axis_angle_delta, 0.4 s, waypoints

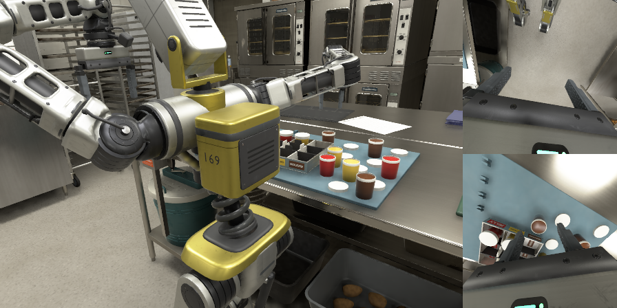R 52 -718 183, 0 0 -100, -77 -64 0, 67. L 256 114 347, 0 0 -100, 0 100 0, 110. Base. Camera -481 468 465, 64 -68 -36, -74 -67 -6

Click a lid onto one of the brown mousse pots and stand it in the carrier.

right position: 0.0 0.0 0.0; rotation: -0.78 0.52 -0.35 0.1
left position: 0.0 0.0 0.0
base: -1.8 0.0 0.0
